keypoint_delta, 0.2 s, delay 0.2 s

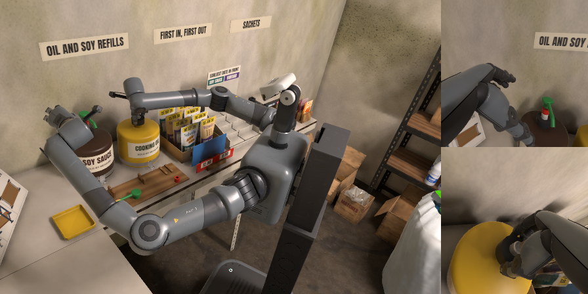R -286 746 1237, -2 100 0, 6 0 100, 50, tips 18 12 124, 26 79 125, 6 78 125, -14 42 57. L -433 592 929, -3 65 76, 90 35 -27, 96, tips 17 13 122, 29 -106 123, 6 -107 125, -18 -107 121. Base. Camera 957, 6 57 82, 99 -11 0

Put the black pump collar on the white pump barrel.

R500501500502500494501501503t500499500i500501500m500501500r500499500 L500500499 B500500500
